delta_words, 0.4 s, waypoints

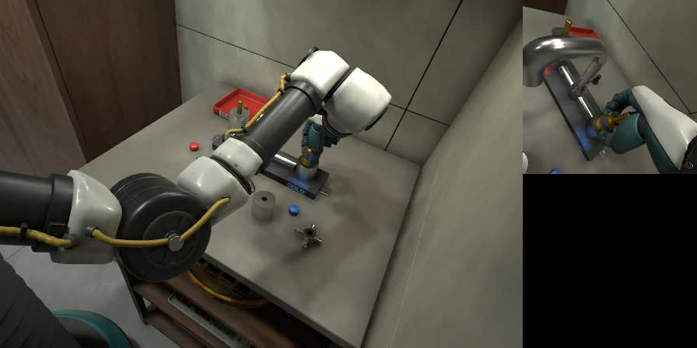R 151 423 496, 0 100 0, 3 0 100, 25, tips 14 27 124, 25 67 125, 6 67 125, -10 40 61, -21 40 55. Base. Camera 500, 8 70 71, 99 -11 0

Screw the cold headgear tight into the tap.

R left 1 away 1 cw 44 close 15t503523492i498488496m500489496r500501497l500500498 B500500500
